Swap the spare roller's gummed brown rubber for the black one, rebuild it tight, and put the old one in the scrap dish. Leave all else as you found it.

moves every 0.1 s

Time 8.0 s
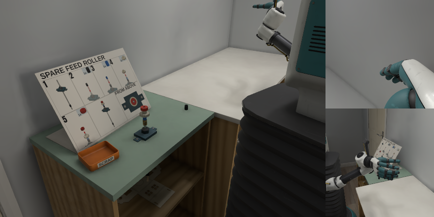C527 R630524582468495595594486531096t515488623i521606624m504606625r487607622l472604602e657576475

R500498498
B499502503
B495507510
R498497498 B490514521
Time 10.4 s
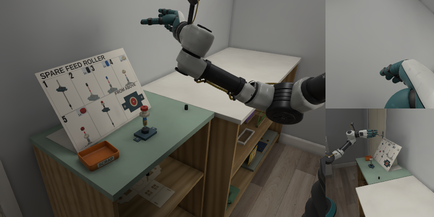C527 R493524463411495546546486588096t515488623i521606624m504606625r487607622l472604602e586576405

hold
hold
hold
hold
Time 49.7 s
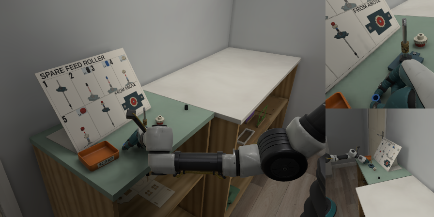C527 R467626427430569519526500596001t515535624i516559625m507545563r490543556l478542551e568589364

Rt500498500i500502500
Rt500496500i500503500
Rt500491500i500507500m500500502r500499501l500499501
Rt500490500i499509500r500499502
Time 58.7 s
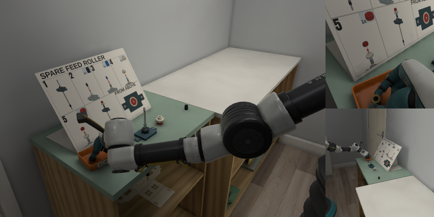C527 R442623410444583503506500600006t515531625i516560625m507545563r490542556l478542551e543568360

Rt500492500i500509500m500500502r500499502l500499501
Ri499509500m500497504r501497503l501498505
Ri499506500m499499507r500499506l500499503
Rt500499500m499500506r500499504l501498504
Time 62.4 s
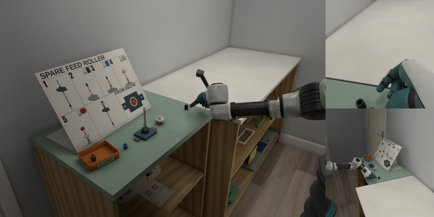C527 R536620496443569545562500578017t515525625i515569625m506543574r490540566l478539559e612576408

hold
hold
R499499499
hold
R499498498
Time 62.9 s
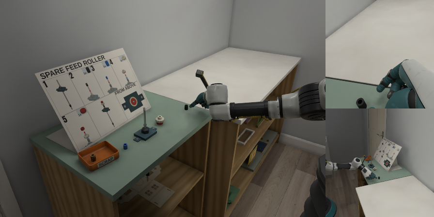C527 R535620496443569545562500578017t515525625i515569625m506543574r490540566l478539559e612576408

hold
R500498499
R499499500
R493505504
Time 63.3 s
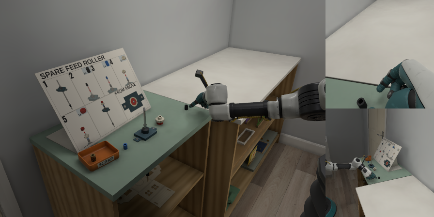C527 R535620496443569545562500578017t515525625i515569625m506543574r490540566l478539559e612577408

R486511508
R482511509
R483508509
R491503505
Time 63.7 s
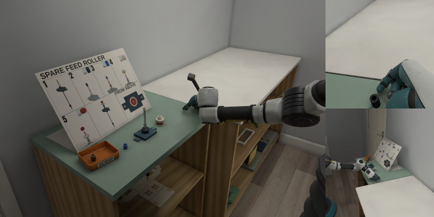C527 R528625500443569545562500578017t515525625i515569625m506543574r490540566l478539559e598579405

R498500500
hold
hold
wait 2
R501497499
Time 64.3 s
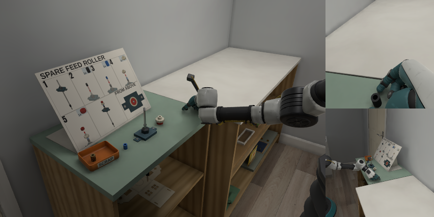C527 R528626500443569545562500578017t515525625i515569625m506543574r490540566l478539559e597579404

hold
R501497499
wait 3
Rt500506500i500495500
hold
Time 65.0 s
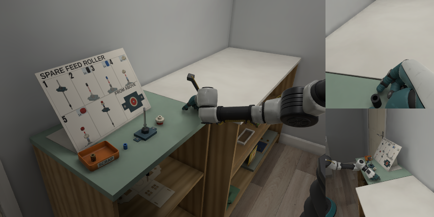C527 R528625500443569545562500578015t515526625i515569625m506543574r490540566l478539559e597579405

Rt500506500i500495500
Rt499505500i500495500
Rt500505500i501495500
Rt500505500i501495500
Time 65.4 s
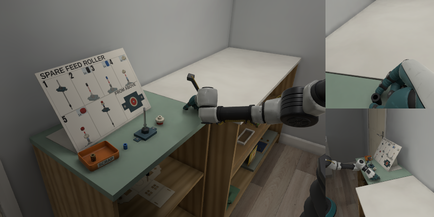C527 R528625500443569545562500578005t515533625i515562626m506544574r490540566l478539559e597579405

Rt500506500i501495500
Rt500504499i500496499
Rt501509497i501491497m500500498r500501498l501501499
Rt501514494i502486494m500500497r500500497l501501497
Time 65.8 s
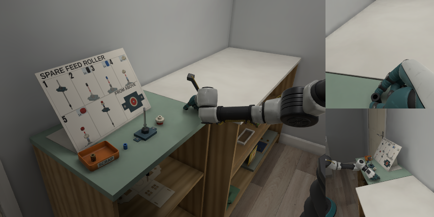C527 R528625500443569545562500578002t515535625i516561626m506544574r490540565l478539559e597579405

Ri502486495m500500497
Rt501516495i502485495m500500497r500500497
R500492499m500500497r500500497l500500498
R500481499m500500497l500500498
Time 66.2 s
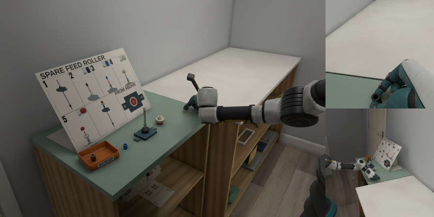C527 R528624500443569545562500578002t515535624i516560625m506544570r490540561l479540556e598579405

R499473496m500500497r500500497l500501498
R495472491500498500500
R488472484500496500500m500500497r500501497l500501498
R480473476500495500500
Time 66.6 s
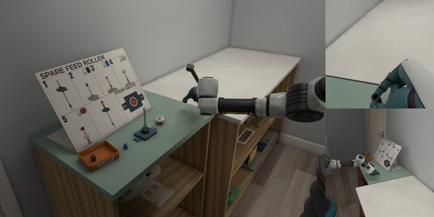C527 R525613497442569544560500580001t515536625i516560625m506544567r490540559l478541553e602577408

R474473469500493500500
R471475465500492500500m500500497r500501499l500501498
R470477463500491500500
R470479463500491500500
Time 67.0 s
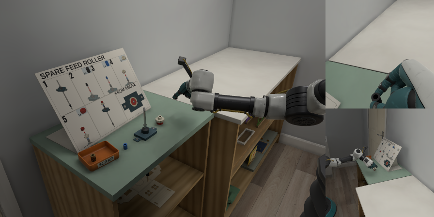C527 R513603482438569537551500586002t515536625i516560625m506544564r490541557l478542551e600579405

R469478463500492500500t502515495m500501499r499501499
R469479463500492500500
R469479463500491501500
R469479462500491501500
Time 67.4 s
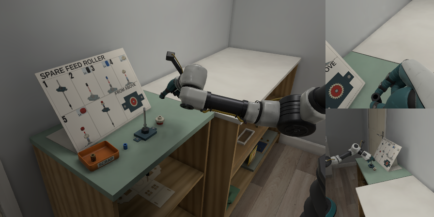C527 R499595467434569529540500592002t515535625i516560625m506545563r490542556l478542551e592583398

R470482463500491500500
R472487465500492500500
R477493471500493500500
R484500480500495500500
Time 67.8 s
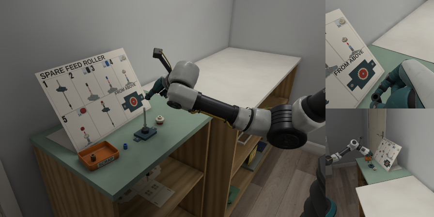C527 R486589452431569520528500596002t515535625i516560625m506545562r490542556l478542551e582586389

R491507489
R497512495500499501500
R501511498
hold
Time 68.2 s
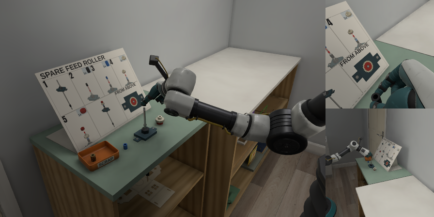C527 R484594449430569519526500597002t515535625i516560625m506545562r490542556l478542551e581587386

hold
hold
hold
R500499498
R500500497
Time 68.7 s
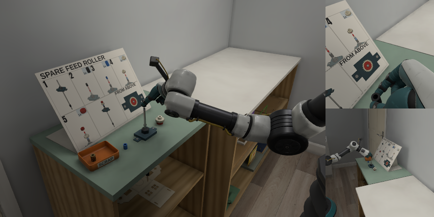C527 R483595449430569519526500597002t515535625i516560625m506545562r490542556l478542551e581587385

R500501498
R501503499
R501504499
R501503499
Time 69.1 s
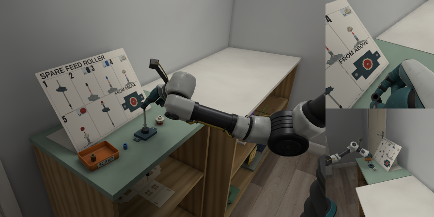C527 R483597449430569519526500597002t515535625i516560625m506545562r490542556l478542551e581588385

R501503499
R501503500
R501503500
R501502499
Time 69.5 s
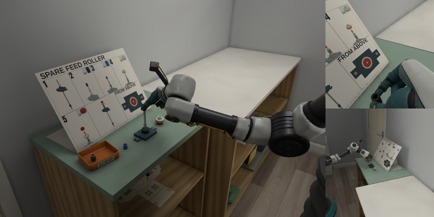C527 R483598449430569519526500597002t515535625i516560625m506545562r490542556l478542551e582588384

hold
R500501497
hold
R501501499
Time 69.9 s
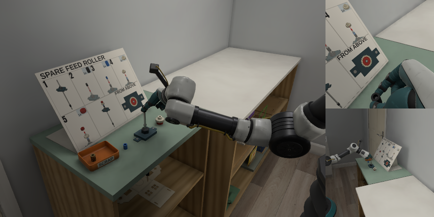C527 R483600449430569519526500597002t515536625i516560626m506545562r490542556l478542551e582588384

R501500499
R501500499
hold
hold
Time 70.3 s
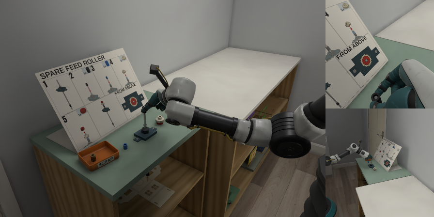C527 R483601449430569519526500597002t515535625i516560625m506545562r490542556l478542551e582589384

hold
R501510499
R501523499
R501529499
